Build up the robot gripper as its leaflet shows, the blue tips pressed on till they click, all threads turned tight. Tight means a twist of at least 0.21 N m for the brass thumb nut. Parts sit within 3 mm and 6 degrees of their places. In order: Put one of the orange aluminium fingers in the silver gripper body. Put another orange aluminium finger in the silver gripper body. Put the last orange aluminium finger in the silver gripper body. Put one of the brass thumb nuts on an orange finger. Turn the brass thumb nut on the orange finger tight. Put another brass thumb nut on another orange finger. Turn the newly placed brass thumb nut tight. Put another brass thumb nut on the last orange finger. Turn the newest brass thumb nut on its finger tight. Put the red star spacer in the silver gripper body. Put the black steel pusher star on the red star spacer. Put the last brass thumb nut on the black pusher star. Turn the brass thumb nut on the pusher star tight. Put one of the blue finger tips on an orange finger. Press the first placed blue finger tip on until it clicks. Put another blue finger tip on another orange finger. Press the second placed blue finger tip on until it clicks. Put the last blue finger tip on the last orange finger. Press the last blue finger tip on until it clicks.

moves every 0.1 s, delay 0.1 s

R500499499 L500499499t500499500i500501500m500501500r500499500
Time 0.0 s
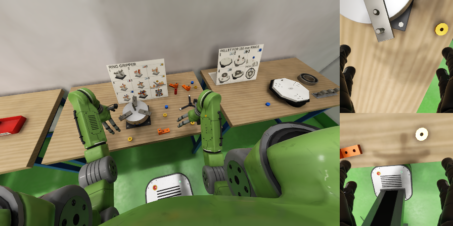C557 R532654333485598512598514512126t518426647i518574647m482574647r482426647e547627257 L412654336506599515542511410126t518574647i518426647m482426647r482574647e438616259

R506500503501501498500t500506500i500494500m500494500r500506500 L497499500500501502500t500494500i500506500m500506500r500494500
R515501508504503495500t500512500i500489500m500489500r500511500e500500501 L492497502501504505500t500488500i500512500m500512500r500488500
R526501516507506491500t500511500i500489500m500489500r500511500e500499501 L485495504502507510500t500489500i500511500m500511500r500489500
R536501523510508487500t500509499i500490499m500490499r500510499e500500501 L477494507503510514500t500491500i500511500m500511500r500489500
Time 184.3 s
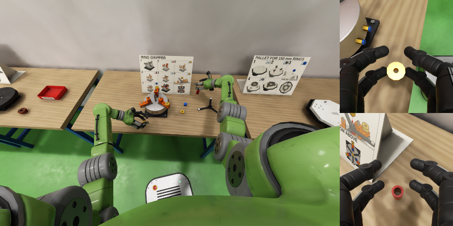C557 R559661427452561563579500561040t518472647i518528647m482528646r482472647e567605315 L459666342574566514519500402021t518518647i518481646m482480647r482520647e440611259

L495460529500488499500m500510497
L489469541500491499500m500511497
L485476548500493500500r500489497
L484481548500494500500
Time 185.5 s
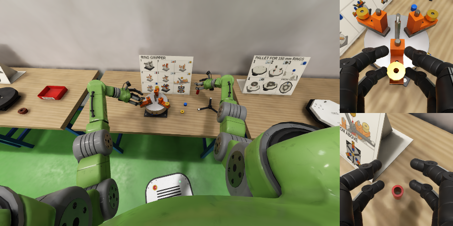C557 R559661427452562563580500561040t518472647i518528647m482528646r482472647e567605316 L452645374567566534545500411021t518518647i518481646m482480647r482520647e434601279

Lm500514495
hold
L499499498
L498499498m500514495r500485495
hold
L499499498m500515495
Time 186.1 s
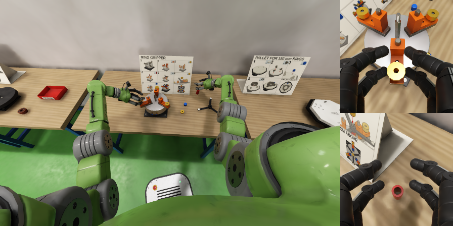C557 R559661427452562563580500561040t518472647i518528647m482528646r482472647e567605315 L451645374567566534545500411021t518518647i518481646m482480647r482520647e434601279

hold
Lr500484494
L501502498500500501500m500515494
L502505497m500516494
L502504497r500484494e501506501
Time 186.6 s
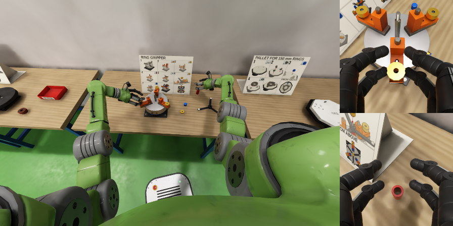C557 R559661427452562563580500561040t518472647i518528647m482528646r482472647e567605315 L452646374567566534545500411021t518518647i518481646m482480647r482520647e434602279

Lr500483494
hold
hold
Lm500517494
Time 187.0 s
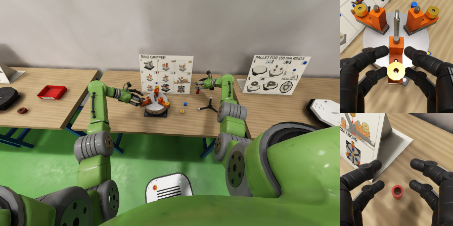C557 R559660427452562563580500561040t518472647i518528647m482528646r482472647e567605315 L452646374567566534545500411021t518518647i518481646m482480647r482520647e434602278

L499500499r500482494
L499501499
L499502499r500482493
L500503499m500518493
L500505499
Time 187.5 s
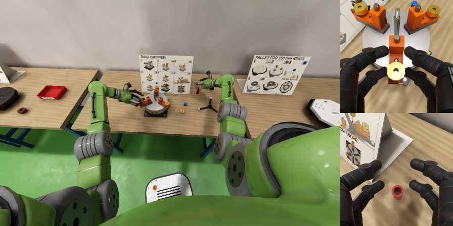C557 R559660427452562563580500561040t518472647i518528647m482528646r482472647e567605315 L452647374567566534545500411021t518518647i518481646m482480647r482520647e434603279

L500507498r500481493
L499505498
L499502498
Lm500519493
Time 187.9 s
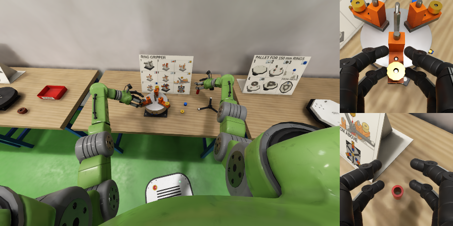C557 R559660427452562563580500561040t518472647i518528647m482528646r482472647e567605315 L452650374567566534545500411021t518518647i518481646m482480647r482520647e434604279

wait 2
Lt500506500i500495501m500514494r500486494
Lt500511500i500489501m500507495r500492495
Lt500510499m500505495r500495495
Li500493500m500503496r500497496
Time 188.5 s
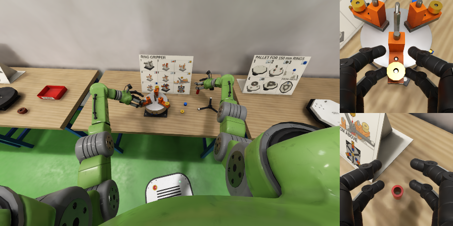C557 R559660427452562563580500561040t518472647i518528647m482528646r482472647e566605315 L452650374567566534545500411035t518526647i518475647m482479646r482520646e434604279

Lm500502497r500498497
Lm500500499r500500499
Lm500499500r500501500
Lm500497501r500503501
